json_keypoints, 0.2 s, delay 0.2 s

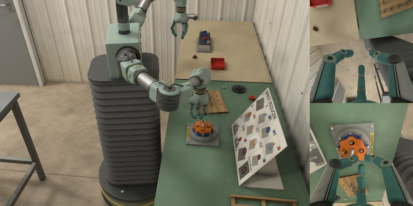R 392 -314 988, -1 0 -100, -73 68 0, 18, tips 0 -17 147, 15 8 147, -15 8 147. L 354 250 1196, 0 0 -100, 22 -97 0, 45, tips 0 31 147, 27 -15 147, -27 -15 147. Base. Camera 169 -1532 1965, 0 81 -59, 100 -3 -4
{"right": {"points": [393.2, -314.1, 1108.4, 406.2, -327.2, 988.3, 378.4, -301.5, 988.5], "thumb": [0.0, -16.9, 146.9], "index": [15.0, 8.3, 146.9], "middle": [-14.5, 8.3, 146.9]}, "left": {"points": [353.9, 250.5, 1315.9, 361.5, 218.4, 1195.9, 346.8, 282.3, 1195.8], "thumb": [0.0, 30.7, 146.9], "index": [26.6, -15.4, 147.1], "middle": [-26.7, -15.2, 146.9]}, "base": [0.0, 0.0, 0.000]}

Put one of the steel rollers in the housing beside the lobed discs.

{"right": {"points": [411.7, -258.3, 1129.3, 429.8, -270.5, 1009.3, 393.8, -245.9, 1009.3], "thumb": [0.0, -20.3, 146.9], "index": [16.9, 10.1, 146.9], "middle": [-17.1, 10.5, 146.9]}, "left": {"points": [354.2, 250.6, 1315.8, 361.7, 218.6, 1195.8, 347.0, 282.2, 1195.7], "thumb": [0.0, 30.8, 146.9], "index": [26.7, -15.6, 147.1], "middle": [-26.8, -14.6, 146.8]}, "base": [0.0, 0.1, 0.000]}
